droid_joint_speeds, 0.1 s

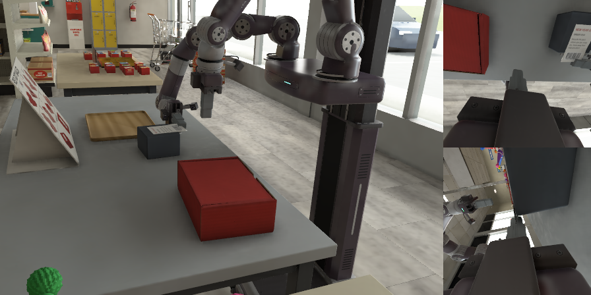R joints 12 87 8 66 -108 -90 107, 468 -60 76, -8 99 -11, 3 -10 -99, 0. L joints 3 15 41 87 13 38 -12, 446 177 182, 1 -14 -99, 2 -99 14, 0. Torso joints 762. Base. Camera 719 1209 472, -28 -90 -34, -96 28 4

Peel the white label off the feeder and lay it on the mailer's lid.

[0.00, 0.03, -0.03, -0.03, -0.02, -0.04, 0.21, 1.00, 0.00, 0.00, 0.00, 0.00, 0.00, 0.00, 0.00, 1.00, 0.000, 0.000, 0.000, 0.00]
